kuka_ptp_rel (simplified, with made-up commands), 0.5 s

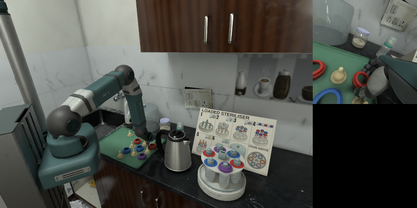R joints -33 67 107 -34 25, 489 316 21, -6 27 -96, 97 23 0, 49, tips 16 14 124, 24 79 126, 7 79 125. Torso joints 805. Base. Camera 164 -662 752, 33 86 -38, 92 -38 -7

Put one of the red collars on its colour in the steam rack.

PTP_REL {A1 0.02, A2 -5.67, A3 3.74, A4 1.92, A5 -0.02}
GRIP(32.8)
SET_thumb({thumb_x 0.4, thumb_y 4.4, thumb_z -0.5})
SET_index({index_x 0.2, index_y -2.3, index_z -0.1})
SET_middle({middle_x -0.4, middle_y -3.0, middle_z -1.3})
